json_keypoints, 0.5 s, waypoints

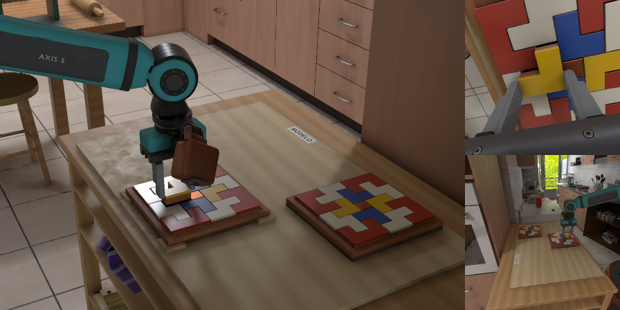R 695 56 66, 0 0 -100, 94 35 0, 50. Camera 639 -1027 704, 13 87 -47, 99 -15 0
{"arm": {"points": [694.9, 55.8, 186.0, 661.8, 44.0, 66.0, 727.6, 68.6, 66.0]}}

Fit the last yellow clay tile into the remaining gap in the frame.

{"arm": {"points": [695.4, 56.9, 179.2, 665.2, 46.1, 59.2, 725.4, 68.6, 59.2]}}
